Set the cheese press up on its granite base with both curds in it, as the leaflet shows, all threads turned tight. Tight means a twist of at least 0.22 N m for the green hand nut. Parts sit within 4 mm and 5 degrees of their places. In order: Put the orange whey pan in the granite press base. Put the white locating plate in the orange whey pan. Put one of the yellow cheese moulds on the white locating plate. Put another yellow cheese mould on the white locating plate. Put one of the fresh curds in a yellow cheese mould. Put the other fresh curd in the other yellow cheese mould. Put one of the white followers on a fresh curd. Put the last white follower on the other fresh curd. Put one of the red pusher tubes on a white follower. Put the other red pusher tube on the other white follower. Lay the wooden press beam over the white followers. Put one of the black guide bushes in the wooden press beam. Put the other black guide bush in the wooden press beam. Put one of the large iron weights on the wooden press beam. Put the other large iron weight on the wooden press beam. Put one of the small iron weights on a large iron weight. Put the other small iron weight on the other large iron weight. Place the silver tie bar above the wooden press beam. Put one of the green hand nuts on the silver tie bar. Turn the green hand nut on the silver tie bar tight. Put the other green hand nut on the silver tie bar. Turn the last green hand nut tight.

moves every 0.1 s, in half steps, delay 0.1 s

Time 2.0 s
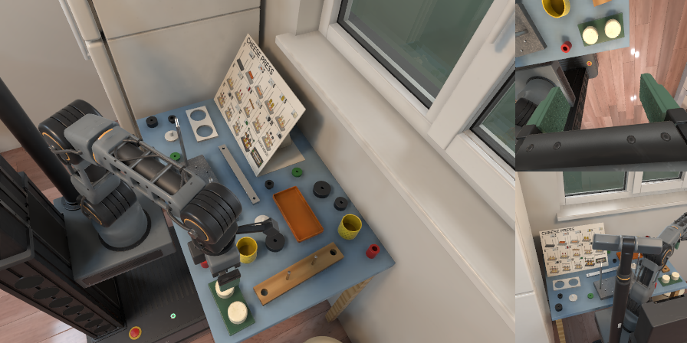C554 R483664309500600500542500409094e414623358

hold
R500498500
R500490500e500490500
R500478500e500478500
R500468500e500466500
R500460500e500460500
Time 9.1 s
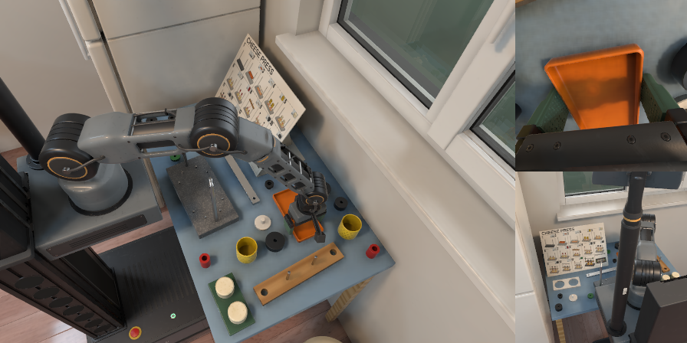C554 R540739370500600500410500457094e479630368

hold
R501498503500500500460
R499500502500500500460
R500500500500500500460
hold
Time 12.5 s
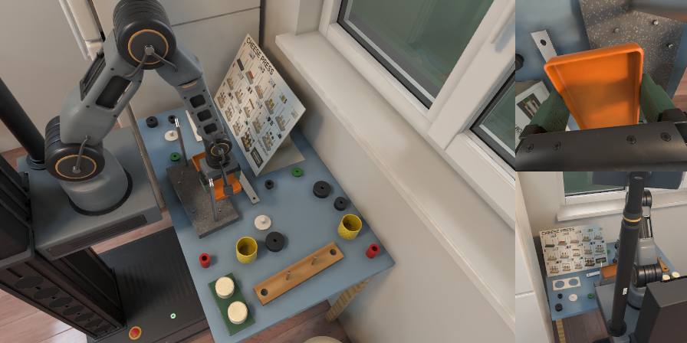C554 R472718391500600500413501451090e450586383

R448532475
R458542476
R471546481
R484538491499498502500
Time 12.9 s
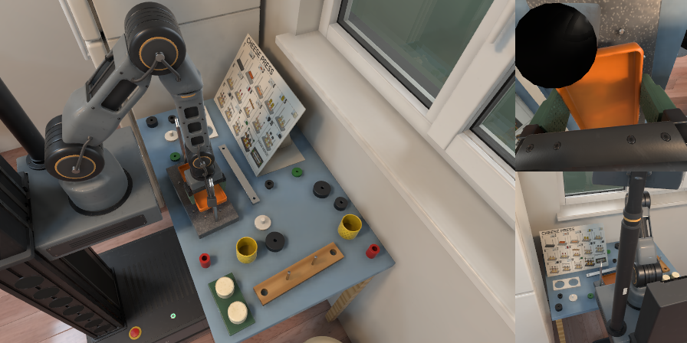C554 R464725387500600500413500451090e454589384

R497526498
R500518500500500500500
R500516500
hold
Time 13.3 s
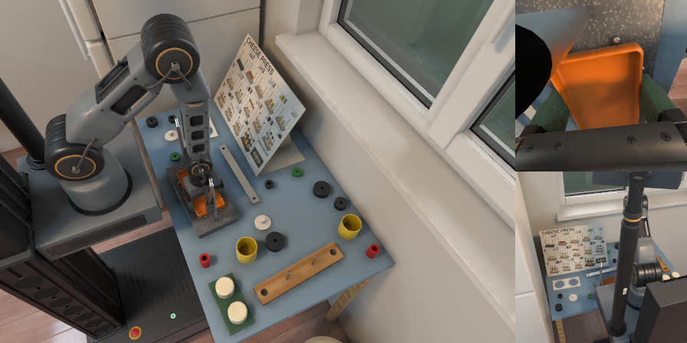C554 R463731386500600500413500451090e460595385

hold
hold
R500500500
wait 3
R500500500500500500510
hold
hold
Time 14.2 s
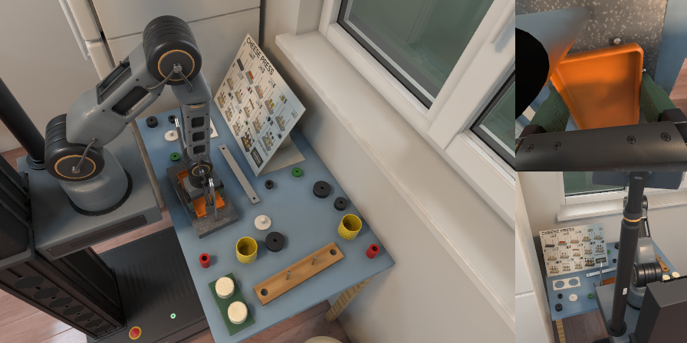C554 R463731386500600500413500451090e460596385

hold
R500498500
R500484500
R502466501
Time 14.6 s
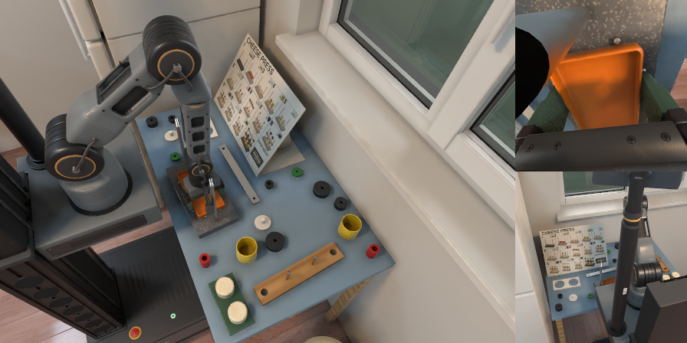C554 R463731386500600500413500451094e460596385

R511460513500494500500
R525464528500486500500
R537476556500474500500
R542486579500466500500
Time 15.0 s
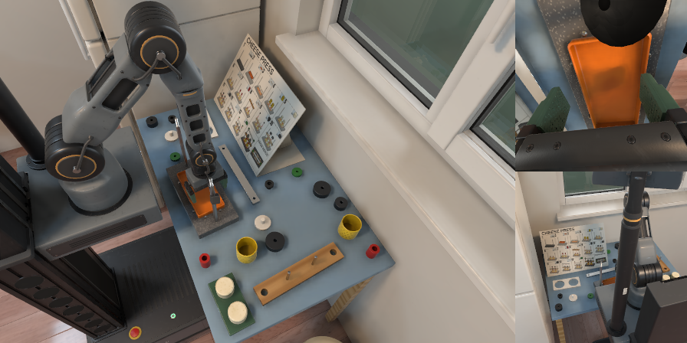C554 R466723390500600500417500445094e454590385

R536494590500462500500
R526500591500460500500
R514504589500462500500
R505506588502462501500
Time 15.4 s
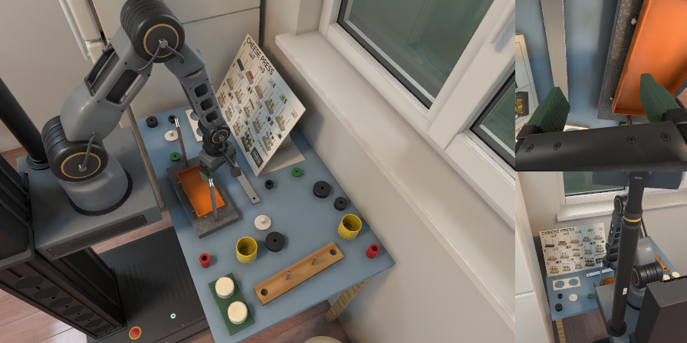C554 R473722412500600499438500421094e450592397

R497508586502460501500
R494510584500460500500
R488510581500462500500
R485510579503462499500
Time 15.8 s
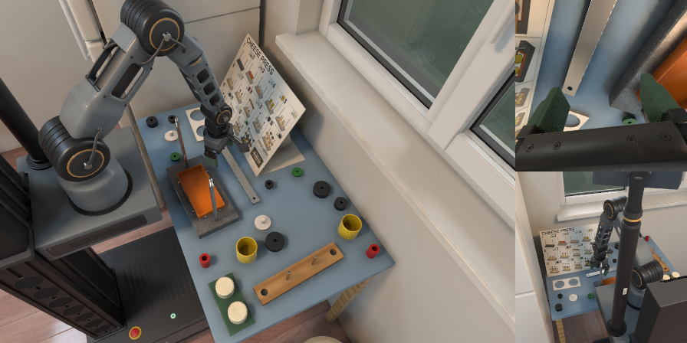C554 R472724430500600499464499407094e447596407

R479510578503462499500
R474510577500460500500
R472512578500460500500
R467514578502462501500
